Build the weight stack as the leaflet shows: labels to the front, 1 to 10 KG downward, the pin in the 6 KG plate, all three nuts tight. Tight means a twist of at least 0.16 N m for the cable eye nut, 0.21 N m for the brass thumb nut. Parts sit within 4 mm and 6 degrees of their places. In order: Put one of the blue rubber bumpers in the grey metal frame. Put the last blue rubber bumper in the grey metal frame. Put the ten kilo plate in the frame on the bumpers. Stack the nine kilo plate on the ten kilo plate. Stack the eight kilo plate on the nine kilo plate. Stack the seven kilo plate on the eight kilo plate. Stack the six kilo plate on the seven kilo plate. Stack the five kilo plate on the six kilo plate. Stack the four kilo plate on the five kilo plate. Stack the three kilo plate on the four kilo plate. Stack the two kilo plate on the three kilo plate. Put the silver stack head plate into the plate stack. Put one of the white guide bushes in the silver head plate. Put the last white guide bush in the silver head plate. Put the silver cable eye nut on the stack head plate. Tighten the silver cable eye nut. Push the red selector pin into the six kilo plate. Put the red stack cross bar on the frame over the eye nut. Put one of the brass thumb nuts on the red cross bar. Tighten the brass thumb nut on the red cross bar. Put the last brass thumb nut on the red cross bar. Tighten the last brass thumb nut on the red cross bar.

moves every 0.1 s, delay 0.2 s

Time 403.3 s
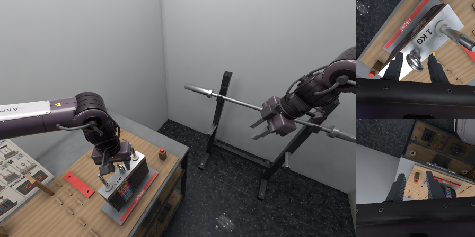C544 R566604340467592519487515402037e625545262 L447636323500600499401500487043e389543285

hold
hold
L499500499500505500500
L499500499500525500500e505494503
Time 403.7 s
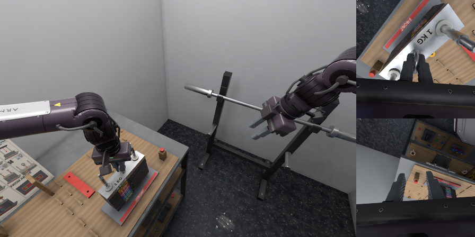C544 R566604340467592519487515402037e625545262 L447636323500600500401500487007e389543284

L500500499500547500500
L500500499500556500500
L500500499500558500500
L500500499500558500500e504491502
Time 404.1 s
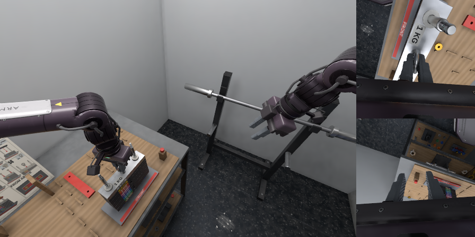C544 R566604340467592519487515402037e625545262 L447636324500600500407500536007e390540285

L500500499500558500500
L500500499500558500500
L500500498500558500500e505491501
L500500498500558500500
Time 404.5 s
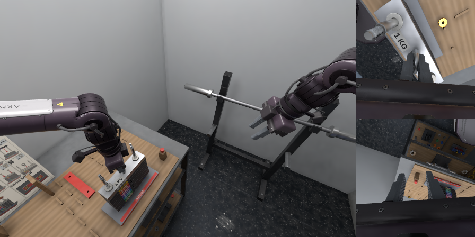C544 R566605340467592519487515402037e625545262 L447636324499600500480500598007e392536285

L500500498500554500537
L500500498500533500500
L500500498500511499500
hold
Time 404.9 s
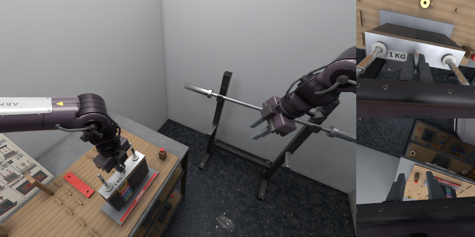C544 R566604339467592519487515402037e625545262 L447636323499600500551500586008e393533285

L499499499500500500500
hold
L499499499500495500500
L499500499500475500500e501502502
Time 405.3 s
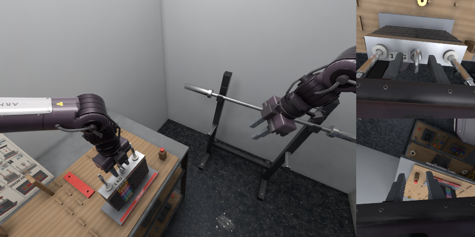C544 R566604340467592519487515402037e625545262 L447636323500600500552500585044e393533285

L499500499500453500500
L499500499500444500500
L499500498500442500500
L499499498500442500500e498508501
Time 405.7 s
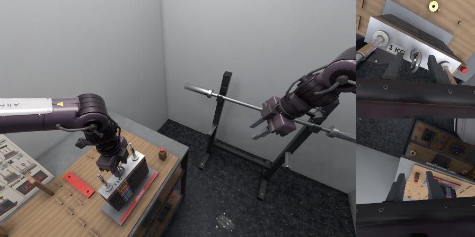C544 R566604340467592519487515402037e625545262 L447636323500600500495500600044e392536285

L499499499501442500500
L499500499501442500500
L500500499500442500500
L499499499500442500500e501506502
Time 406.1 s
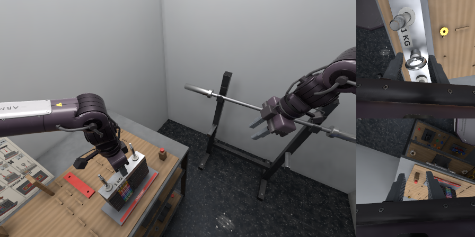C544 R566605340467592519487515402037e625545262 L447637323500600500426500567044e391539285

L499499499500446500460
L499499499500467500460
L499500499500489500460
L500500499
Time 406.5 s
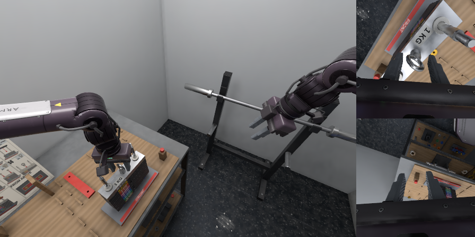C544 R566604339467592519487515402037e625545262 L447636323500600500400500491044e390542285

hold
L500499499500500500462
hold
hold
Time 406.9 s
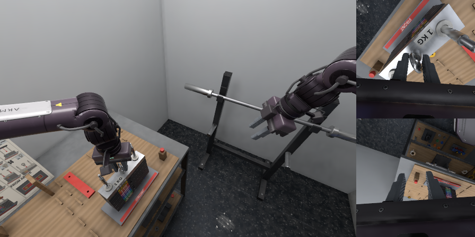C544 R566604340467592519487515402037e625545262 L447636323500600500401500487009e390542285

L499500499500505500500
L499500498500525500500
L499500498500547500500e504493502
L499500499500556500500
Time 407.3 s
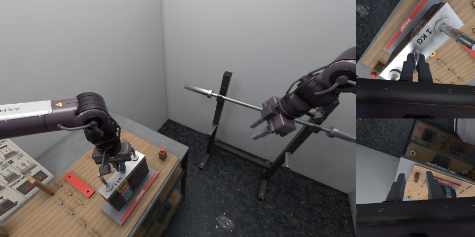C544 R566604340467592519487515402037e625545262 L447636324500600500400500496007e390542285

L499500499500558500500
L500500499500558500500e504491502
L500500498500558500500
L500500498500558500500
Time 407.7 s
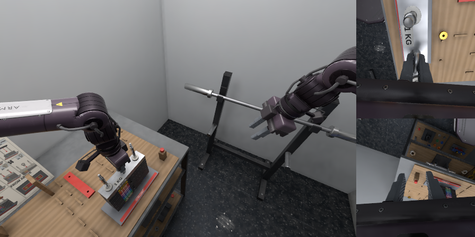C544 R566604340467592519487515402037e625545262 L447636324500600500431500573007e391539285

L500500498500558499500e505491501
L500500498500558499500
L500500498500554500537
L500500498500533500500
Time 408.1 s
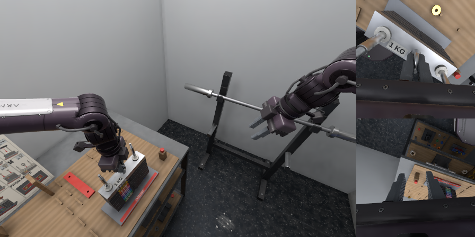C544 R566604339467592519487515402037e625545262 L447636323500600500525500597007e393534285

L499500498500511499500
hold
hold
hold
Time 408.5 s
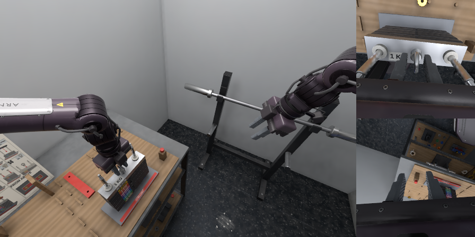C544 R566604339467592519487515402037e625545262 L447637323500600500552500585036e393533285

hold
hold
L500499499500475500500
L500499499500450500500e499507502
L499500499500443500500
